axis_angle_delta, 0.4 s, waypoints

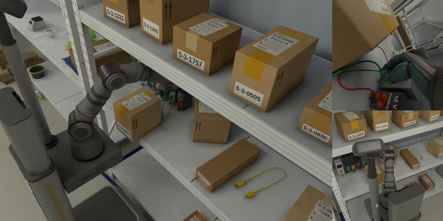R 512 -7 103, 21 1 -98, -1 100 1, 7, tips 13 29 105, 20 49 106, 5 49 106. Base. Camera -235 -887 1029, 49 57 -66, 76 -65 0

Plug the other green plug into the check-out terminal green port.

position: 0.7 10.0 0.0; rotation: 0.06 -0.06 1.00 1.0; gripper: 0.0; thumb: 0.3 1.6 -0.6; index: -0.2 -0.9 -0.3; middle: 0.0 -0.7 -0.3
base: 0.0 0.0 0.0
